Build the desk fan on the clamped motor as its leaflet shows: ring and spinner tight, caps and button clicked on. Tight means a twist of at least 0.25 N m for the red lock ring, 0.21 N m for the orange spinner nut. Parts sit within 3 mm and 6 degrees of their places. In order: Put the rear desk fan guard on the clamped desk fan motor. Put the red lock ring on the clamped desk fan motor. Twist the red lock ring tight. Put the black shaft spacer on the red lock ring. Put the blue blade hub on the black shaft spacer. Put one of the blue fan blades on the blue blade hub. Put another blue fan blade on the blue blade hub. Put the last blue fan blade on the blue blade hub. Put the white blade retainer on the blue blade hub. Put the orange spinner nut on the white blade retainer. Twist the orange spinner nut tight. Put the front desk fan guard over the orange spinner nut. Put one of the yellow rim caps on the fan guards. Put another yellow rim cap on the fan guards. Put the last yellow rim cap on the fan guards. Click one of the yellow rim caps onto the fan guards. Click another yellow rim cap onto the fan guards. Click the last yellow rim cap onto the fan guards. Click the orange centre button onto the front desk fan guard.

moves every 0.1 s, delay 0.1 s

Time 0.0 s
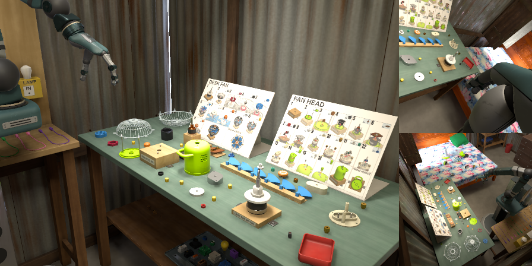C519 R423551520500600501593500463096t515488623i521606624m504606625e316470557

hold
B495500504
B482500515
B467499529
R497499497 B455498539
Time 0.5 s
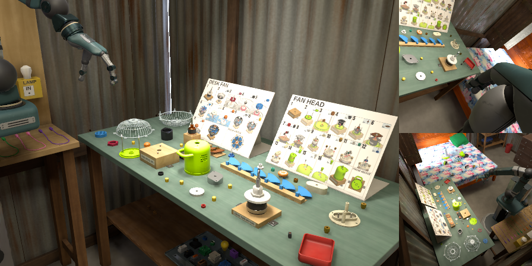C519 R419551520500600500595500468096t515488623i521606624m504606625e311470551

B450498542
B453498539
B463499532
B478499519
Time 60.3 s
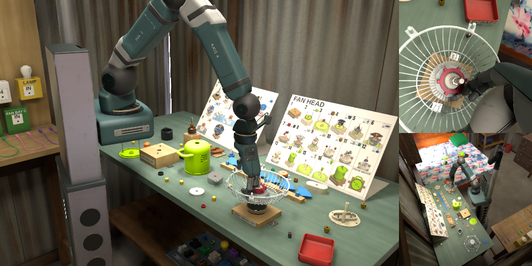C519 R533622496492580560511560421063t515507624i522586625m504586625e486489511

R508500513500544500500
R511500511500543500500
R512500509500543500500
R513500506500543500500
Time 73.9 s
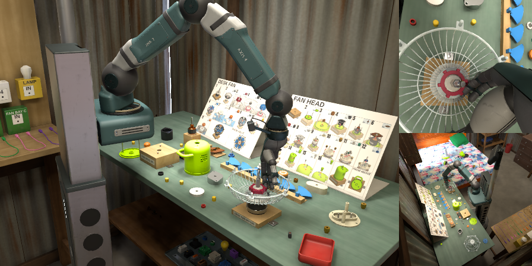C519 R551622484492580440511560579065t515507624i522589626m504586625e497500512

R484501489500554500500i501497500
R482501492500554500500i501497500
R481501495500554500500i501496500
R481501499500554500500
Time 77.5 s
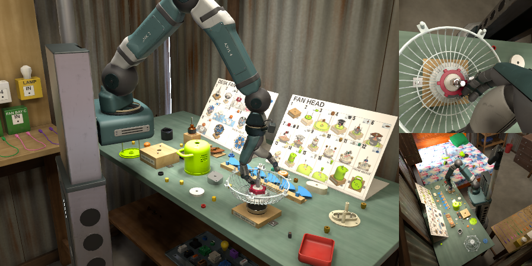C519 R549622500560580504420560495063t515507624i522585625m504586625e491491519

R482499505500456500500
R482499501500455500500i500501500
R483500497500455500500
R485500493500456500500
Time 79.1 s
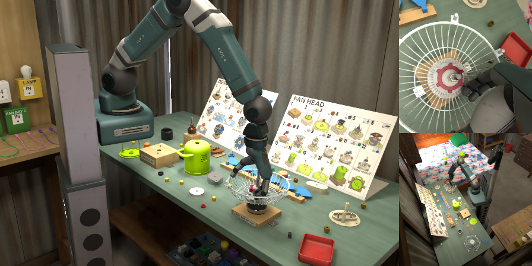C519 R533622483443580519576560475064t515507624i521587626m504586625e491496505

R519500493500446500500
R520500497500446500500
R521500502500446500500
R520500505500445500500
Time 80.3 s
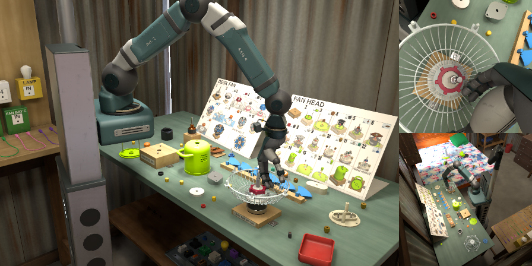C519 R555622491531580449459560568064t515507624i521587626m504586625e497497517

R496501500500491500500
R498501499
R498500498i501500500
hold
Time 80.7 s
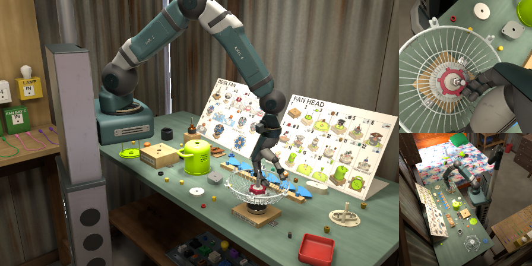C519 R554622492538580453450560562063t515507624i520586626m504586625e496496517

R499500499i502500500
hold
R500501499500501500500i503500500
R500500497500505500500
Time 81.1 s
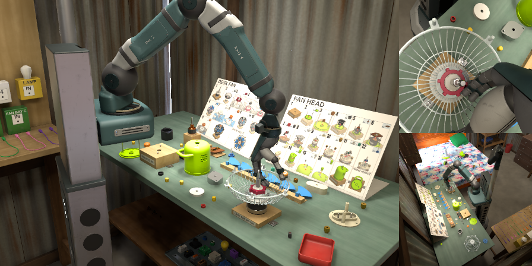C519 R554622492537580453451560563063t515507624i520586625m504586625e496497517

R500500495500511500500
R499501491500524500500i502501500
R498501486500538500500
R496501483500549500500i501500500
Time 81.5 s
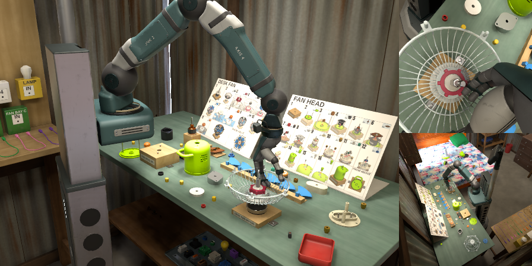C519 R553622489523580444469560574064t515507624i522587625m504586625e497498516

R493501482500555500500
R489501483500557500500
R485501486500558500500i500498500
R482501490500558500500
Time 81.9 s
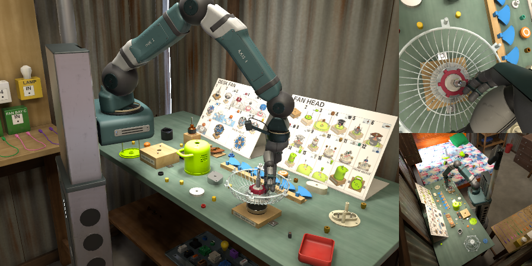C519 R548622482475580445533560573064t515507624i522588625m504586625e497500511

R481501493500557500500i500497500
R480501497500558500500
R480501502500557500500
R482501506500556500500
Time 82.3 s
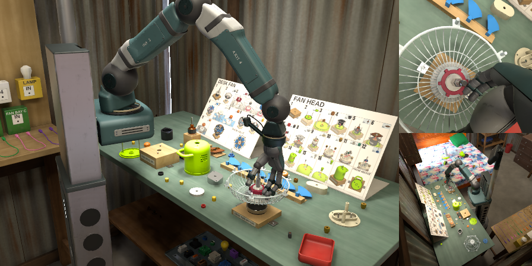C519 R539623481443580483577560523064t515507624i521587625m504586625e493498507

R483500509501555501500i501497501
R486500512501554501500
R489501514500553500500i501496501
R492501516500552500500
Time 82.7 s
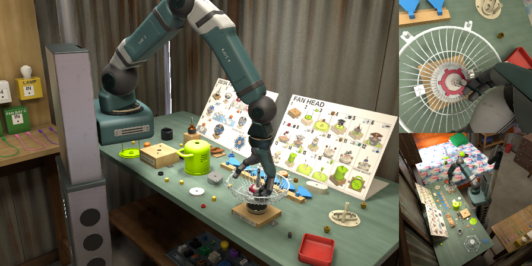C519 R533623487448580530569560460064t515507624i521587626m504586625e489494507

R495500517500550501500i500497500
R498500516501548501500
R501500516500547500500
R504501516500545500500
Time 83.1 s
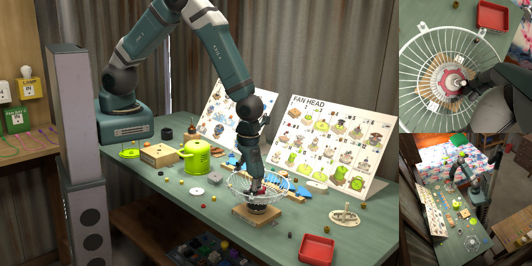C519 R534622495482580557524560424065t515507624i521589625m504586625e487490510

R505502516501544501500i500493500
R506503515501541501500i500489500
R507504514501535502500i500485501
R506504513501524502500i499482501
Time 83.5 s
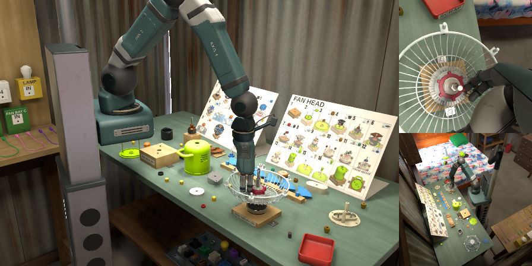C519 R537622498517580558480560423069t515507624i522596624m504586625e486489512

R507501506500513500500i500488500
R502500500500506500500i500498500
hold
Ri501500501
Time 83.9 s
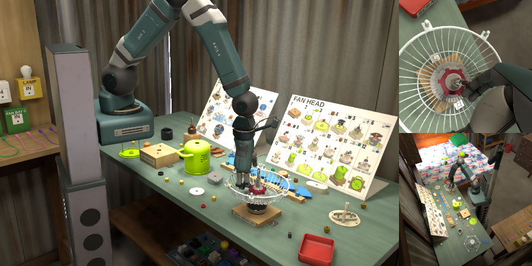C519 R539623501530580553461560430061t515507624i521582625m504586625e487489514

Ri501501500
R501500499500499500500i501501500
R499500498500493500500
R497500497500485500500i501502500
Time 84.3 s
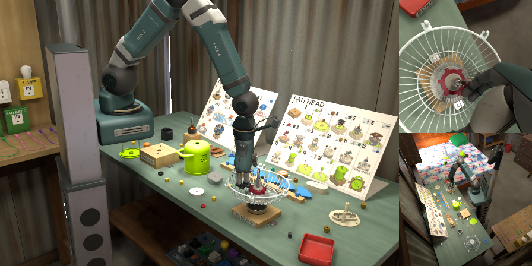C519 R539623501528580553462560430062t515508624i521583625m504586625e487489514

R493500494500475500500
R490500492500469500500i501503500
R489500491500468500500i501505500
R489500490500469500500i500507500
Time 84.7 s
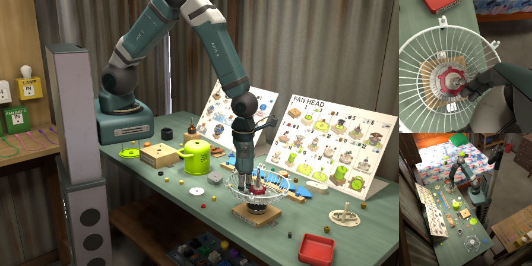C519 R535622499506580560491560421061t515508624i521581625m504586625e486489511

R492500487500464500500i500506500
R496500484500458500500i499501500
R501500482500454500500
R504500481500452500500i500498500
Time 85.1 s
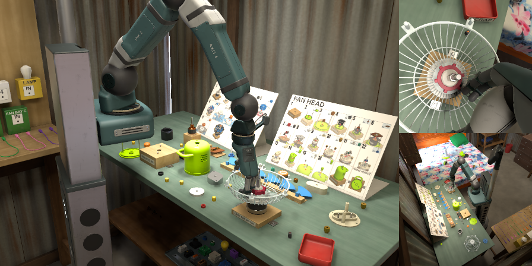C519 R531622493472580554536560429064t515508624i521588625m504586625e487492507

R507500483500451500500i500499500
R510500485500451500500
R514500486500449500500
R517500488500448500500
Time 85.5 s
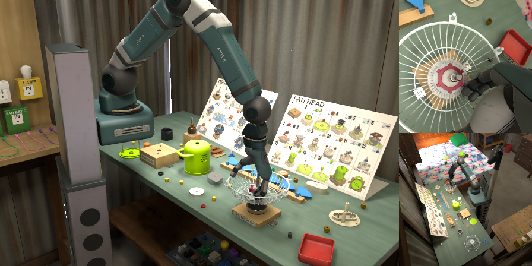C519 R533622484443580521575560472064t515508624i521587625m504586625e491496505

R519500492500447500500
R520500496500446500500
R521500501500445499500
R520500505500445499500
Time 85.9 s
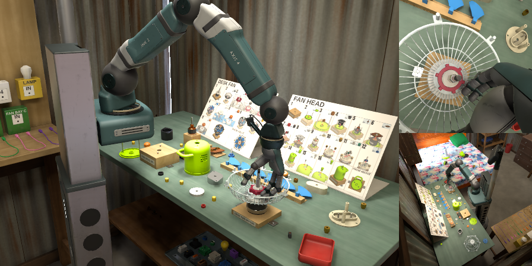C519 R542622479446580474571560535064t515508624i521587625m504586625e496500507

R519500509500445500500
R517500512500444500500
R514500516500444500500
R510500519500445500500
